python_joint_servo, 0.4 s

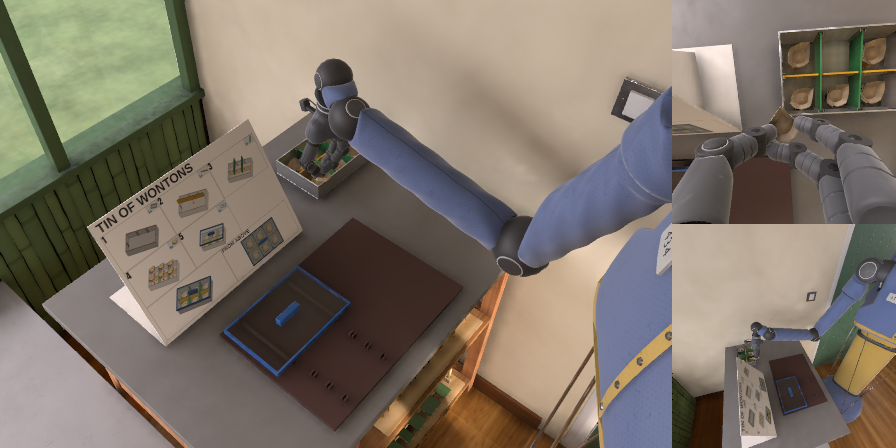R joints 13 17 21 97 31 -111 73, 682 -627 123, 11 -3 -99, -58 -81 -4, 4, tips 0 -21 177, 15 22 179, -15 -10 161. Torso joints 929. Base. Camera 417 464 1171, 14 -65 -74, -98 -21 0
arm.servo_j([0.229, 0.289, 0.358, 1.695, 0.548, -1.946, 1.278])
arm.gripper.move(0.004)
arm.move_thumb(0.000, -0.021, 0.177)
arm.move_index(0.015, 0.022, 0.179)
arm.move_middle(-0.015, -0.010, 0.161)
torso.move(0.929)
base.move(0.000, 0.000, 0.000)

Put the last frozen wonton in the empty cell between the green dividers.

arm.servo_j([0.411, 0.434, 0.315, 1.321, 0.700, -1.978, 1.653])
arm.gripper.move(0.000)
arm.move_thumb(0.000, -0.013, 0.174)
arm.move_index(0.015, 0.011, 0.175)
arm.move_middle(-0.015, -0.011, 0.160)
